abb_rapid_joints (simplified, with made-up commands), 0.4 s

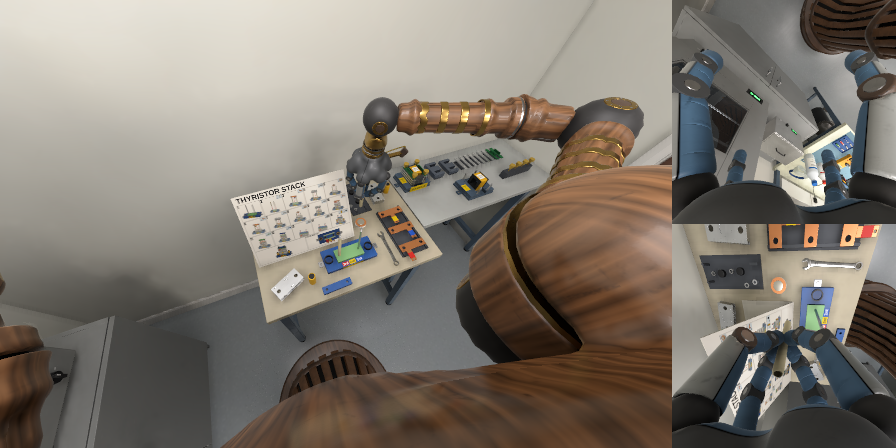R joints 69 91 -94 129 82 -83 -73, 558 -312 287, 12 -1 -99, -69 72 -9, 6, tips 0 -13 178, 12 0 178, 0 13 179, -14 0 178. L joints 7 110 59 143 -126 -91 -66, 128 526 514, 0 0 -100, 0 -100 0, 195, tips 0 110 179, 110 0 179, 0 -110 179, -110 0 179. Torso joints 476. Base. Head -22 55. Camera 103 -28 850, 53 -22 -82, -38 -93 0
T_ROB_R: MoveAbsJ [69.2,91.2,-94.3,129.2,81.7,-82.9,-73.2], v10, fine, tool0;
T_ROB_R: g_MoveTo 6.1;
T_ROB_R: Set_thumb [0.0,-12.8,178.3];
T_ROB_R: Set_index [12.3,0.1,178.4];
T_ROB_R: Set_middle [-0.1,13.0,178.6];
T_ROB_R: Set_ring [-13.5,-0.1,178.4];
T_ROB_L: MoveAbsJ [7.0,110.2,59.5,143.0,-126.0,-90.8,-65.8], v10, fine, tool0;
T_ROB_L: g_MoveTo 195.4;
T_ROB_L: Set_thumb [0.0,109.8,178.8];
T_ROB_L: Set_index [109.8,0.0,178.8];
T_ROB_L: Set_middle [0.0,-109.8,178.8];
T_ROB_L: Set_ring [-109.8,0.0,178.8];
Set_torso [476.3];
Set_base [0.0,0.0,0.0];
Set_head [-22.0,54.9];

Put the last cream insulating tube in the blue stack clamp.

T_ROB_R: MoveAbsJ [71.0,90.5,-96.0,139.0,80.5,-83.6,-65.2], v200, fine, tool0;
T_ROB_R: g_MoveTo 0.0;
T_ROB_R: Set_thumb [0.0,6.8,166.0];
T_ROB_R: Set_index [-15.5,0.1,159.4];
T_ROB_R: Set_middle [0.0,-14.8,159.8];
T_ROB_R: Set_ring [14.4,-0.1,159.3];
T_ROB_L: MoveAbsJ [6.9,110.1,59.4,142.9,-126.1,-90.9,-65.7], v10, fine, tool0;
Set_base [0.1,0.1,0.0];
